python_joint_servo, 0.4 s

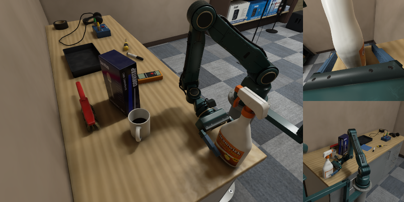R joints 22 48 138 -70 20 77, 290 153 50, -1 96 -28, 100 1 0, 106. Camera 663 326 555, -32 -66 -68, -89 46 -2
arm.servo_j([0.389, 0.835, 2.414, -1.229, 0.346, 1.348])
arm.gripper.move(0.106)

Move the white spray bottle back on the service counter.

arm.servo_j([0.364, 0.837, 2.416, -1.232, 0.323, 1.351])
arm.gripper.move(0.031)
